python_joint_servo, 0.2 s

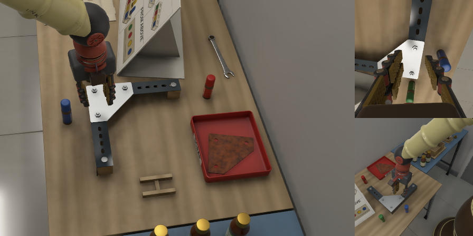R joints -47 9 35 94 11 36 95, 390 438 127, -1 16 -99, -84 -54 -8, 42. Torso joints 199. Camera 634 -288 1079, -4 60 -80, 97 20 11
arm.servo_j([-0.825, 0.161, 0.607, 1.639, 0.199, 0.626, 1.663])
arm.gripper.move(0.042)
torso.move(0.199)

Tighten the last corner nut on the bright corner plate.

arm.servo_j([-0.750, 0.064, 0.658, 1.689, 0.472, 0.580, 1.359])
arm.gripper.move(0.078)
